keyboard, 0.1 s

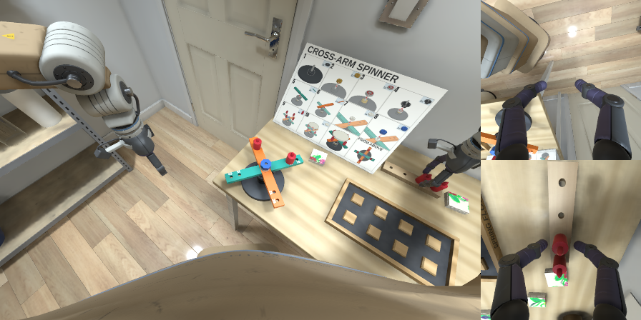R 607 542 278, 1 100 0, 61 0 79, 42, tips 0 -30 146, 0 29 146. L -243 454 276, 0 100 0, -69 0 73, 46, tips 0 31 146, 0 -31 147. Base. Camera 585, 0 84 54, 100 0 0

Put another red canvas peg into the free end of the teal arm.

R> d1 s1 x1
